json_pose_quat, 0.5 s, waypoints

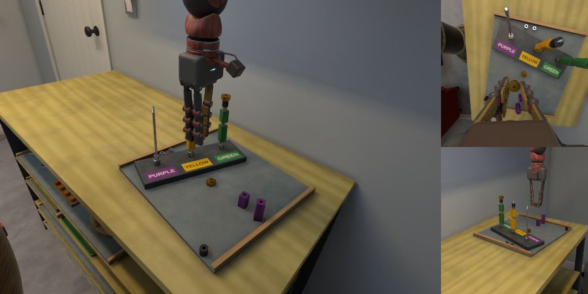R 550 -252 190, 0 0 -100, 100 -5 0, 26. Base. Camera 107 -547 496, 74 40 -54, 51 -85 8
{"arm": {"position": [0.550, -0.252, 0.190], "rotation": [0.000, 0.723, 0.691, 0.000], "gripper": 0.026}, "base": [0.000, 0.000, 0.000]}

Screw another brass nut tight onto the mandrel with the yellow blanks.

{"arm": {"position": [0.622, -0.188, 0.242], "rotation": [-0.001, 0.611, 0.792, 0.004], "gripper": 0.022}}
